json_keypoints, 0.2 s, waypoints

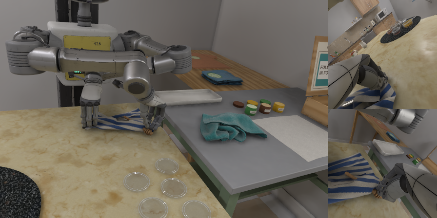R 628 94 798, 0 -1 -100, -40 92 0, 0, tips 18 46 133, 26 55 136, 6 54 135, -11 55 131. L 518 -101 775, 16 -5 -99, -93 31 -17, 0, tips 19 -52 133, 25 -58 137, 6 -52 133, -11 -51 131. Base. Camera 1307 -284 1245, -76 48 -44, 48 87 13
{"right": {"points": [628.8, 94.7, 917.6, 632.4, 85.0, 797.6, 624.3, 103.3, 797.5], "thumb": [17.9, 45.6, 132.8], "index": [26.0, 55.1, 135.9], "middle": [6.2, 54.4, 134.7], "ring": [-11.1, 55.4, 131.1]}, "left": {"points": [499.4, -95.1, 892.9, 509.1, -98.3, 772.9, 527.8, -104.6, 776.3], "thumb": [18.9, -51.9, 132.6], "index": [25.5, -58.0, 136.8], "middle": [5.9, -51.6, 133.1], "ring": [-11.2, -51.0, 131.4]}, "base": [0.0, 0.0, 0.000]}

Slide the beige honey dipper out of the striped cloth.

{"right": {"points": [629.3, 94.6, 916.8, 633.0, 84.6, 796.9, 624.7, 103.4, 796.8], "thumb": [17.9, 45.6, 132.6], "index": [24.8, 53.7, 135.6], "middle": [6.1, 54.4, 134.5], "ring": [-11.1, 55.5, 131.0]}, "left": {"points": [499.5, -95.5, 885.2, 508.2, -98.1, 765.1, 526.9, -104.4, 768.3], "thumb": [19.9, -63.9, 126.7], "index": [21.9, -41.4, 130.9], "middle": [5.7, -50.7, 132.2], "ring": [-11.2, -51.2, 131.4]}}
